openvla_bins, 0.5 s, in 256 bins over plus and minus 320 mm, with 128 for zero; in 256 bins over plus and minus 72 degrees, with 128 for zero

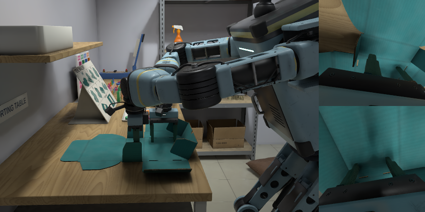R 17 131 1207, 1 97 24, -100 1 -3, 78. L -79 129 1056, 2 93 37, -5 -37 93, 0. Base. Camera 439, -1 -97 -25

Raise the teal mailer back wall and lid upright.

128 128 128 128 128 128 180 101 131 118 116 129 126 0 128 128 128
